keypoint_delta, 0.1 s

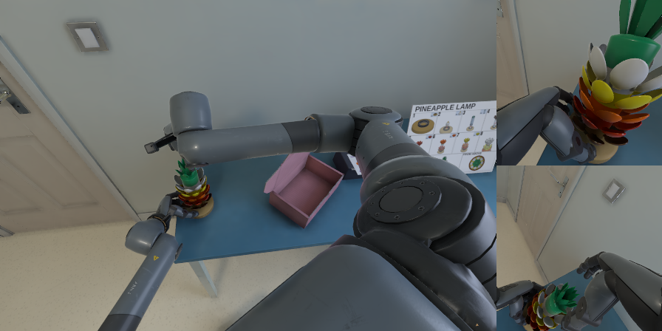R -178 457 423, 1 100 0, -56 0 83, 82, tips 17 -2 123, 28 95 125, 6 96 125, -17 96 121. L -207 694 404, 59 69 41, 60 -5 -80, 43, tips 18 -4 123, 27 -84 125, 6 -44 73, -13 -41 65. Base. Head -35 50. Camera 721, 0 76 64, 100 0 0

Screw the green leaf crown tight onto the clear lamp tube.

R498495504503500494498501502t500500501i500500500m500500500r500500500 L499516500496502498501506490t499498500i500500501m500500500r500500499 B500500500 E501500
